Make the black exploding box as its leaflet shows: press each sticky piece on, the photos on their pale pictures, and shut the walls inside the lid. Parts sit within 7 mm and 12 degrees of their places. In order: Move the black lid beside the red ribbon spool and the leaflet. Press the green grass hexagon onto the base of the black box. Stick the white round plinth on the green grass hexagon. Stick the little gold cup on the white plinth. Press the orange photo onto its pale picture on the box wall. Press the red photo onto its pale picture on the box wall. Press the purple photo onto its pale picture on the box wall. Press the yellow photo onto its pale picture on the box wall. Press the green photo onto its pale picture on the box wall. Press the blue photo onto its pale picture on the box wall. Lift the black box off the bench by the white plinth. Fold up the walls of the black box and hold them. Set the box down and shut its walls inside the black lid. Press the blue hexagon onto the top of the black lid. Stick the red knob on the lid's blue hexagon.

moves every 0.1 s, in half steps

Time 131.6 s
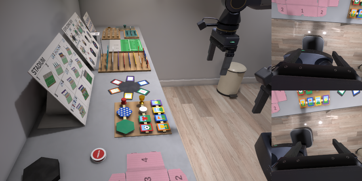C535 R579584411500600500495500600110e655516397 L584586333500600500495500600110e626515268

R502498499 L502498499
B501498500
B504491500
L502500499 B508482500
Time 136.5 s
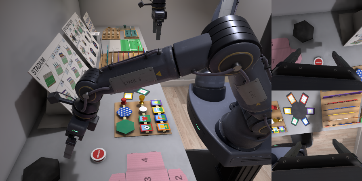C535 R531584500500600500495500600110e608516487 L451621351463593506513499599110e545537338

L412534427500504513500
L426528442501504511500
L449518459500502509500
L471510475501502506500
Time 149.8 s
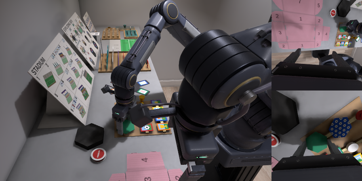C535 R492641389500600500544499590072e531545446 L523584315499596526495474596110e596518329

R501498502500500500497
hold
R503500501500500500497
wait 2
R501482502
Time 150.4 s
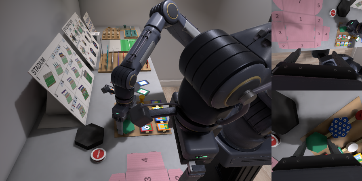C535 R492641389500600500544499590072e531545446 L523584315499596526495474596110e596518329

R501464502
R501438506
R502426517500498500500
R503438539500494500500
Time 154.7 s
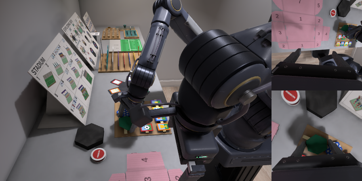C535 R492640392473596501442483580080e534539451 L523584315499596526495474596110e596518329

hold
R501498502500500500497
hold
hold
R503498501500498500497
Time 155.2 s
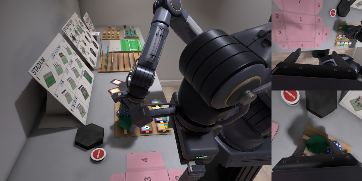C535 R492640392473596501442483580077e534539451 L523584315499596526495474596110e596518329

hold
R501500502500500500497
hold
R501500502500500500497
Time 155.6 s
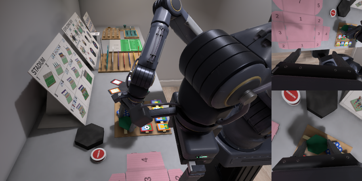C535 R492640392473596501442483579072e534539451 L523584315499596526495474596110e596518329

hold
R501500502500500500497
hold
R501500502500500500497
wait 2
R501482502
R502464504
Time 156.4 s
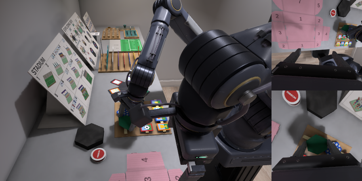C535 R492638392473596501442483579072e534539451 L523584315499596526495474596110e596518329

R502440508
R502428517
R501444540500496500500
R502468567500492500500
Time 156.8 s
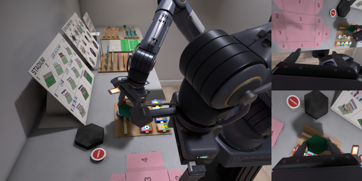C535 R492627398473596500440483578072e539534458 L523584315499596526495474596110e596518329

R500488598500488500500
R501496617500484500500e532482594
R501500626500484500500e537486596
R501500626500484500500
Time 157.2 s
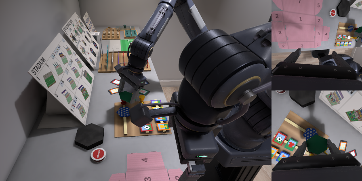C535 R492626422473596497432483571072e546529476 L523584315499596526495474596110e596518329

R502498628500484500500
R502498628500484500500
R501500626500484500500
R500502624502484499500
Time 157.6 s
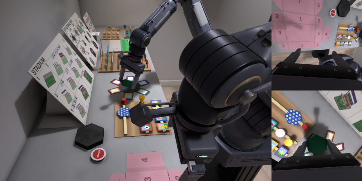C535 R492626449473596494424483563072e558527492 L523584315499596526495474596110e596518329

R503510609502486492500
R506520592506486481500
R508536562509490470500
R511544533513492464500
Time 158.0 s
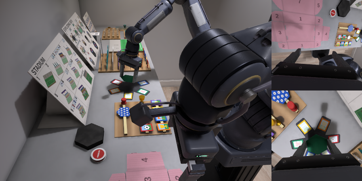C535 R493632465490599496417494556072e559530499 L523584315499597526495474596110e596518329

R510534515510496472500
R506516506506498486500
hold
hold
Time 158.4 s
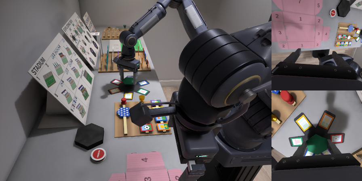C535 R494635466500600500416500554072e552534499 L523584315499597526495474596110e596518329

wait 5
R502498499
hold
R502500499
R502500499
hold
hold
R502504499e495508507
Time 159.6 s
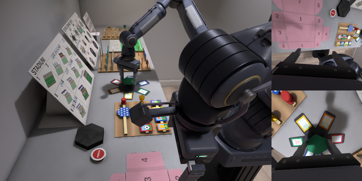C535 R494635466500600500416500554072e552534498 L523584315499597526495474596110e596518329

R502512499
R502526499
R502534499
R501532497
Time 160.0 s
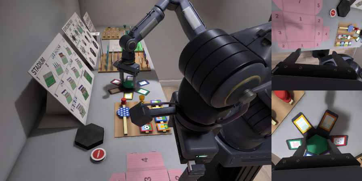C535 R494641466500600500416500554072e549537499 L523584315499597526495474596110e596518329

R502524499
R502512499
R501504502500500500508
hold
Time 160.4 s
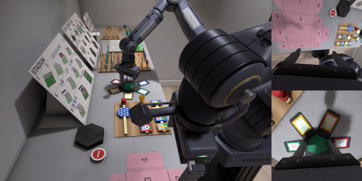C535 R494644466500600500416500554072e547538499 L523584315499597526495474596110e596518329

hold
hold
R502496499
R502492499
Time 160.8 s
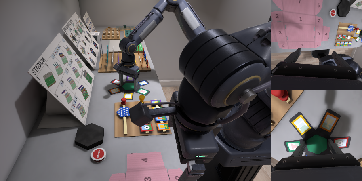C535 R494643466500600500416500554080e547538499 L523584315499597526495474596110e596518329

R502486499
hold
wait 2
R501498502500500500497
hold
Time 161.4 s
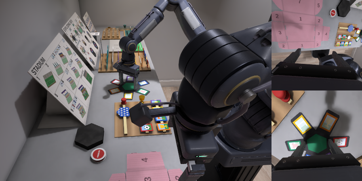C535 R494642466500600500416500554080e548537499 L523584315499597526495474596110e596518329

hold
hold
R503500501500500500497
hold
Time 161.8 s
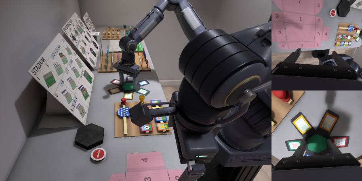C535 R494642466500600500416500554073e548537499 L523584315499597526495474596110e596518329

R503500501500500500497
R502498499
R502498499500500500497
hold
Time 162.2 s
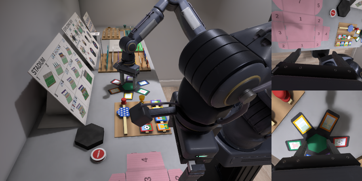C535 R494642466500600500416500554067e548537499 L523584315499597526495474596110e596518329

R501498502500500500497
hold
R503500501500500500497
R502500499
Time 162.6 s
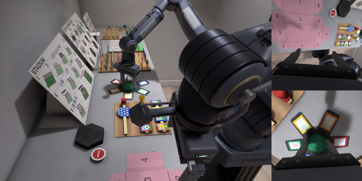C535 R494642466500600500416500554061e548537499 L523584315499597526495474596110e596518329

R502500499500500500497
hold
R501500502
R501506502
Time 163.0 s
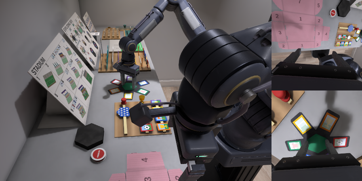C535 R494642466500600500416500554058e548538499 L523584315499597526495474596110e596518329

R501510502
R503512501
R502508499
R502508499
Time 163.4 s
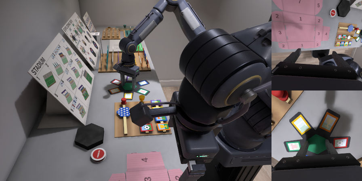C535 R494644466500600500416500554058e547538499 L523584315499597526495474596110e596518329

hold
hold
R503492501
R504472498
R503438496
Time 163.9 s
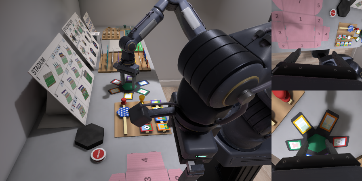C535 R494640465500600500416500554058e548537499 L523584315499597526495474596110e595518329

R506414490
R512426471
R519450447500500500497
R528476417500502500500
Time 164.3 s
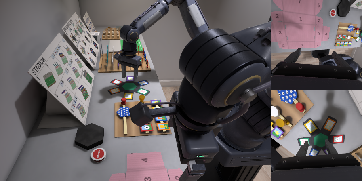C535 R496626458500600500416500554057e554531496 L523584315499597526495474596110e596518329

R537490394
R541498385500504500497
R542500383e468502456
R541500381499504498500
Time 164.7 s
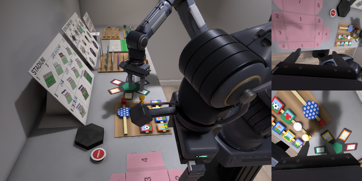C535 R505626433500600500417500556052e550530487 L523584315499597526495474596110e596518329

R540502388
R535516407498502501500
R525530432498502501500
R515530460498502501497
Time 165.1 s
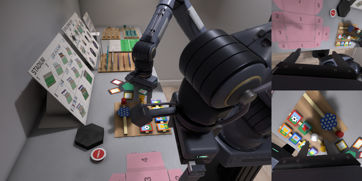C535 R511630415500600500418500558052e543532476 L523584315499597526495474596110e596518329

R509520482
R504508495
R503502501
hold
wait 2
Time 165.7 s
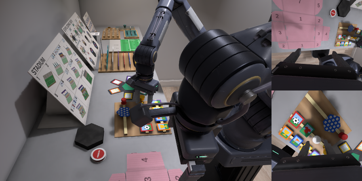C535 R511632414500600500418500558049e541533474 L523584315499596526495474596110e596518329

hold
R501506502
R501516502
R501528502
R504534503
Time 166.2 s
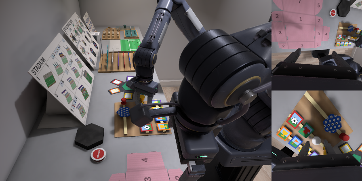C535 R511636414500600500418500558049e540534473 L523584315499596526495474596110e596518329

R504526503
R501516502500500500493
hold
hold
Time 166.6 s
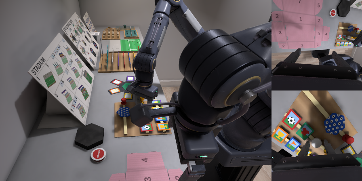C535 R511640414500600500418500558044e538535472 L523584315499596526495474596110e596518329

R503498501500500500493
hold
R503498501500500500493
hold
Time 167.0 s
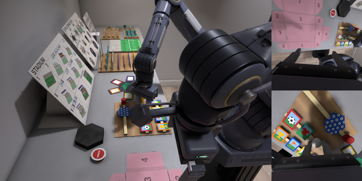C535 R511640414500600500418500558035e538535472 L523584315499596526495474596110e596518329

hold
R501496502500500500493
R501482502
R501466502
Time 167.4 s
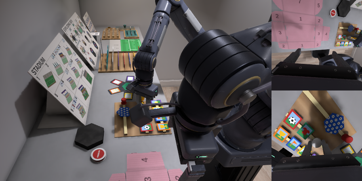C535 R511637414500600500418500558034e538535472 L523584315499596526495474596110e596518329

R500446509
R496436518
R488448542e530486539
R481472567e525492548
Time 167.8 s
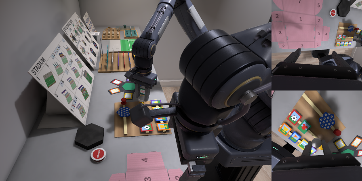C535 R509627420500600500418500558034e544531478 L523584315499596526495474596110e596518329

R474492595e527496556
R469498612
R464500621
R462498624
